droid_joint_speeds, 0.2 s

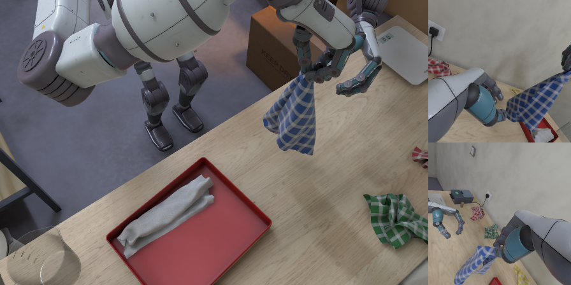R joints 116 31 -56 94 73 -90 25, 792 -48 1257, 1 0 -100, 85 52 1, 0, tips 21 48 153, 31 64 155, 6 58 153. L joints 85 62 -62 111 86 -23 64, 754 126 1060, 2 -91 -41, -100 -3 0, 24, tips 22 -36 153, 30 -80 154, 6 -80 154. Torso joints 429. Base. Camera 1067 -472 1790, -41 29 -87, 58 81 0

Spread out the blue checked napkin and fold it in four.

[-0.02, -0.05, 0.11, -0.24, 0.37, 0.06, -0.76, 1.00, 0.000, 0.000, 0.000, 0.000, 0.000, 0.000, 0.000, 0.000, 0.000, 0.12, -0.22, -0.16, -0.01, -0.38, 0.00, 0.33, 0.80, 0.000, 0.000, 0.000, 0.000, 0.000, 0.000, 0.000, 0.000, 0.000, -0.001, 0.000, 0.000, 0.00]
